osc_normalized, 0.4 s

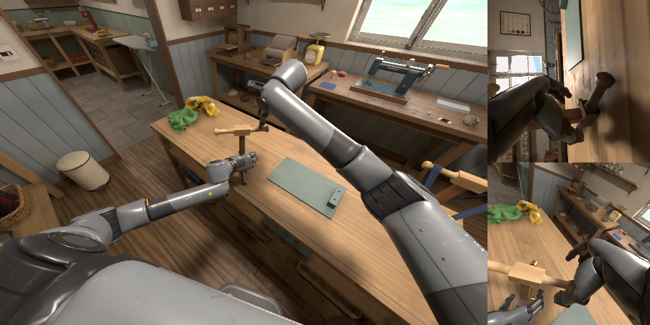R 665 117 281, -4 21 -98, 98 17 0, 46, tips 17 3 123, 27 89 125, 6 44 75, -13 41 67. L 622 178 55, 70 29 -65, -46 88 -11, 72, tips 17 -2 124, 28 -90 125, 6 -91 125, -17 -91 121. Camera 126 23 630, 64 20 -74, 29 -96 0

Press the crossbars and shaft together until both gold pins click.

[-0.108, 0.359, -0.011, -0.152, 0.008, 0.011, 0.04, 0.000, 0.000, 0.000, 0.000, 0.000, 0.000, 0.000, 0.000, 0.000, 0.000, 0.000, 0.000, -0.003, 0.002, -0.010, -0.013, 0.022, 0.006, -0.50, 0.000, 0.000, 0.000, 0.000, 0.000, 0.000, 0.000, 0.000, 0.000, 0.000, 0.000, 0.000]
